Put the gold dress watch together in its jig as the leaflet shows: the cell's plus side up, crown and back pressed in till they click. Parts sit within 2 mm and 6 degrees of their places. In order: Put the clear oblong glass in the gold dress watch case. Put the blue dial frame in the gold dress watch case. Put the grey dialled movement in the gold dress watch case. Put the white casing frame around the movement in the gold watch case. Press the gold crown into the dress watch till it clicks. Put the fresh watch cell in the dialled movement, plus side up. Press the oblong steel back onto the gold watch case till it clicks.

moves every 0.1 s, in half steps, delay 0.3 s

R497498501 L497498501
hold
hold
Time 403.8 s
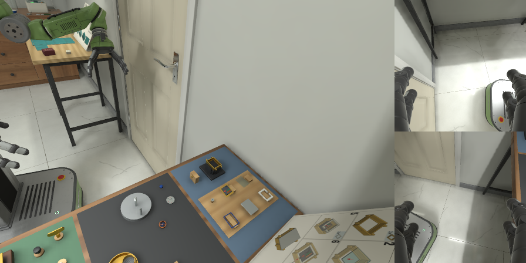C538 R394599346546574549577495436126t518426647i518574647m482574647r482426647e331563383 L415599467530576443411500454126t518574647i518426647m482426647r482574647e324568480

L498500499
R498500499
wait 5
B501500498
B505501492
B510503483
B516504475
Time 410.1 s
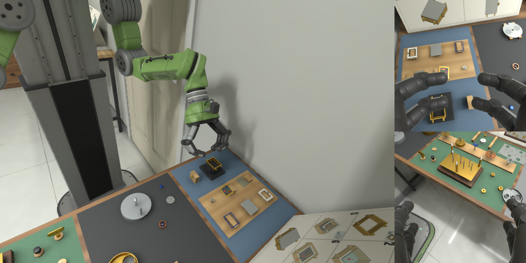C538 R361599298562574473465495406126t518426647i518574647m482574647r482426647e376563369 L524601355532576444412503453036t518528631i518476631m482476631r482524631e449573440

L516500518t500495499i500497501m500497501r500503501
hold
hold
hold
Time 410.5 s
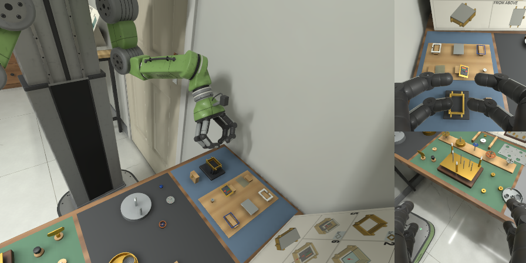C538 R361599298562574473465495406126t518426647i518574647m482574647r482426647e376563369 L532602364542571444420500440027t518525630i518482629m482482629r482518629e444573443

L499500502
hold
hold
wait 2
R499498502
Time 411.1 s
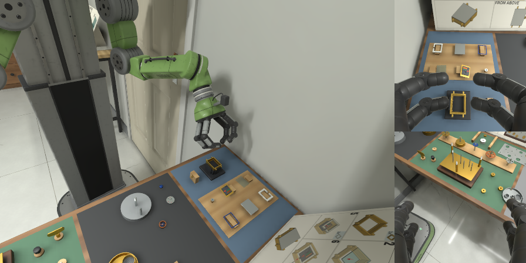C538 R361599298562574473465495406126t518426647i518574647m482574647r482426647e376563369 L532602364542571444420500440030t518523631i518478630m482478630r482522630e444573443

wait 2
L519518495
L540538489498498499500
R501500503 L555552484496496498500
L564562482495494496500
L567566480495494496500
L564564482495494496500
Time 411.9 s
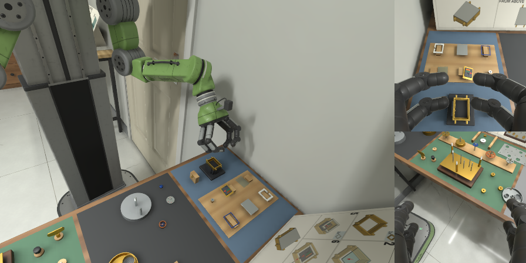C538 R361599298562574473465495406126t518426647i518574647m482574647r482426647e376563369 L536606363543571444420500440030t518523631i518478630m482478630r482522630e447574441

L551552487495494496500
L534538492
L516520498
hold
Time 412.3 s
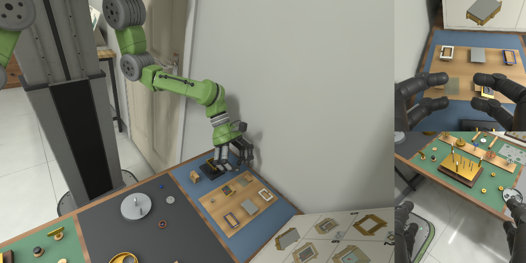C538 R361599298562574473465495406126t518426647i518574647m482574647r482426647e376563369 L551620358546568443423500437030t518523631i518478630m482478630r482522630e457575435

L499498502
hold
hold
L499512502
